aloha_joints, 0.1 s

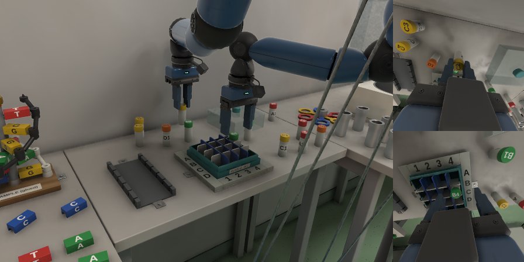R joints -32 1 95 0 -96 32, 387 -21 95, 0 0 -100, 0 -100 0, 74. L joints -19 31 56 0 -86 19, 586 41 112, 1 0 -100, -1 -100 0, 26. Torso joints 819. Base. Camera -217 525 452, 75 -51 -42, -55 -84 3
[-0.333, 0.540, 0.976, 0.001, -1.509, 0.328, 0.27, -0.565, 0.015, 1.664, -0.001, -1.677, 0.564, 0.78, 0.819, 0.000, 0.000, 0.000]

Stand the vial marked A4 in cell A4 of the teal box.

[-0.343, 0.477, 1.208, 0.000, -1.682, 0.337, 0.00, -0.446, -0.060, 1.773, -0.001, -1.710, 0.446, 0.83, 0.818, 0.000, 0.000, 0.000]
